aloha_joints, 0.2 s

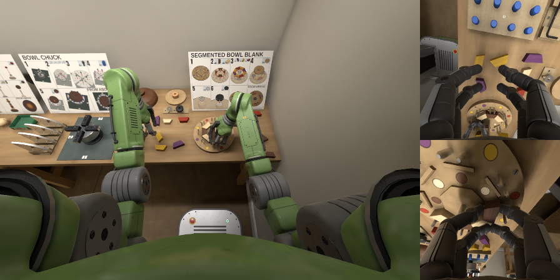R joints -11 -13 66 54 156 131 -43, 482 -20 48, -5 38 -92, -98 -21 -3, 20, tips 18 -16 147, 18 21 147, -18 7 144, -18 -6 144. L joints 10 -20 92 44 115 154 -66, 483 266 135, 0 0 -100, 99 16 0, 26, tips 18 21 146, 18 -21 146, -18 -20 146, -18 21 147. Torso joints 678. Base. Head 0 60. Camera 99 1 708, 49 0 -87, 0 -100 0
[0.169, -0.343, 1.600, 0.759, 2.000, 2.696, -1.156, 0.21, 0.018, 0.021, 0.146, 0.018, -0.021, 0.146, -0.018, -0.020, 0.146, -0.018, 0.021, 0.147, -0.194, -0.225, 1.150, 0.934, 2.721, 2.284, -0.744, 0.16, 0.018, -0.016, 0.147, 0.018, 0.021, 0.147, -0.018, 0.007, 0.144, -0.018, -0.006, 0.144, 0.678, 0.000, 0.000, 0.000, 0.000, 1.052]

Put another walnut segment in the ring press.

[0.169, -0.342, 1.600, 0.759, 2.000, 2.696, -1.156, 0.21, 0.018, 0.021, 0.146, 0.018, -0.021, 0.146, -0.018, -0.020, 0.146, -0.018, 0.021, 0.146, -0.194, -0.224, 1.149, 0.934, 2.722, 2.282, -0.744, 0.18, 0.018, -0.017, 0.147, 0.018, 0.023, 0.147, -0.018, 0.009, 0.144, -0.018, -0.008, 0.144, 0.678, 0.000, 0.000, 0.000, 0.000, 1.051]
